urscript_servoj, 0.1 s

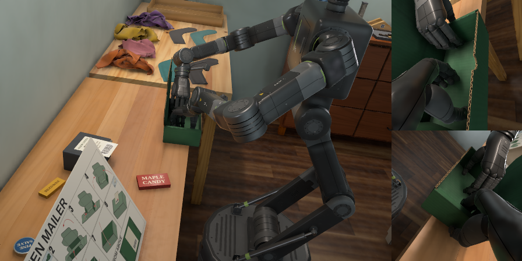R joints 50 32 -68 75 95 -64 -72, 441 -96 822, -1 3 -100, -17 98 3, 9, tips 15 35 123, 21 60 125, 5 58 124, -12 59 120, -28 58 109. L joints 58 36 -93 100 45 -40 24, 411 43 818, 0 1 -100, -59 81 1, 54, tips 15 -12 124, 21 -81 126, 4 -82 125, -13 -82 121, -27 -84 109. Torso joints 374. Base. Camera 359 1249 1580, 1 -85 -53, -99 -9 13
servoj([0.8742, 0.5547, -1.1920, 1.3150, 1.6656, -1.1151, -1.2564]) # right
rq_move(230) # right
set_thumb([0.015, 0.035, 0.123]) # right
set_index([0.021, 0.060, 0.125]) # right
set_middle([0.005, 0.058, 0.124]) # right
set_ring([-0.012, 0.059, 0.120]) # right
set_little([-0.028, 0.058, 0.109]) # right
servoj([1.0074, 0.6249, -1.6175, 1.7500, 0.7835, -0.6943, 0.4116]) # left
rq_move(111) # left
set_thumb([0.015, -0.012, 0.124]) # left
set_index([0.021, -0.081, 0.126]) # left
set_middle([0.004, -0.082, 0.125]) # left
set_ring([-0.013, -0.082, 0.121]) # left
set_little([-0.027, -0.084, 0.109]) # left
set_torso([0.374])
set_base([0.000, 0.000, 0.0000])

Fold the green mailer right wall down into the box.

servoj([0.8073, 0.5580, -1.0950, 1.2447, 1.8228, -1.1321, -1.4263]) # right
rq_move(255) # right
set_thumb([0.015, 0.040, 0.122]) # right
set_middle([0.005, 0.059, 0.124]) # right
servoj([1.0056, 0.6145, -1.6295, 1.7316, 0.7965, -0.7042, 0.4040]) # left
rq_move(106) # left
set_index([0.021, -0.083, 0.126]) # left
set_middle([0.004, -0.083, 0.126]) # left
set_base([0.000, 0.000, -0.0006])
